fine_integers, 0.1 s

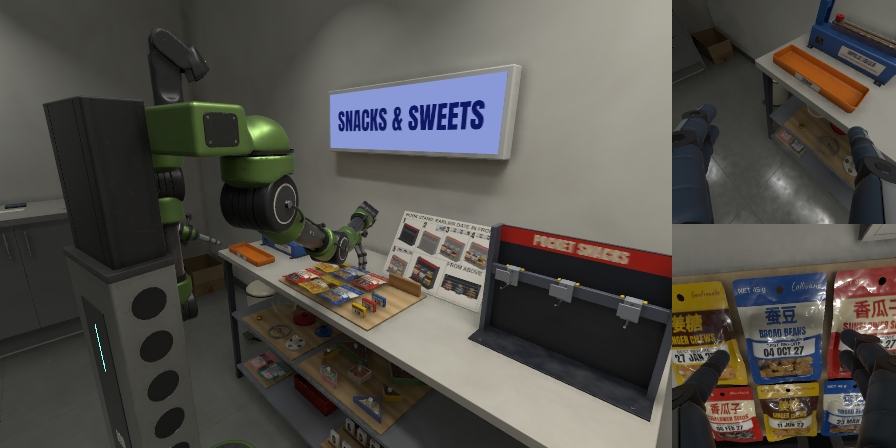R 724 8 66, -6 0 -100, -16 -99 0, 112, tips 0 -65 145, 12 63 147, -12 64 147. L 340 500 160, 71 41 -58, 50 -87 0, 126, tips 0 75 145, 12 -74 147, -12 -74 147. Base. Camera -343 -743 591, 76 59 -26, 61 -79 -1
72379,768,6609,31305,-2448,-957,11159,0,-6514,14526,1151,6337,14686,-1152,6373,14655,34015,49999,15995,-25056,-6708,-13012,12610,0,7517,14543,1151,-7407,14654,-1151,-7407,14654,0,0,0

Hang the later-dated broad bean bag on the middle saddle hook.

72071,806,5714,31287,-2584,-972,11111,0,-6414,14526,1151,6367,14679,-1152,6420,14725,34029,50018,15978,-25046,-6702,-13018,12610,0,7520,14542,1151,-7410,14652,-1152,-7410,14652,8,15,-2
